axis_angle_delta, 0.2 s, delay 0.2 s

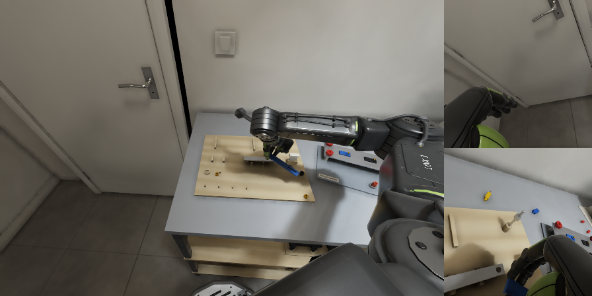R 425 -362 99, -2 1 -100, 31 -95 -1, 15, tips 15 31 124, 24 60 125, 7 61 126, -10 43 56, -22 42 51. L 378 273 375, 0 0 -100, -100 0 0, 96, tips 15 12 123, 21 -106 124, 4 -106 125, -13 -107 122, -28 -104 102. Base. Head -23 46. Camera 96 -32 574, 64 -27 -72, -39 -92 0

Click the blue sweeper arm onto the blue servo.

right position: -3.6 -8.5 0.0; rotation: 0.00 0.04 -1.00 17.4; gripper: 0.0; thumb: 0.2 1.5 -0.4; index: -0.1 -0.8 -0.3; middle: -0.1 -0.6 -0.3; ring: 0.0 0.0 0.0; little: 0.0 0.0 0.0
left position: 0.0 0.0 0.0
base: 0.0 0.0 0.0
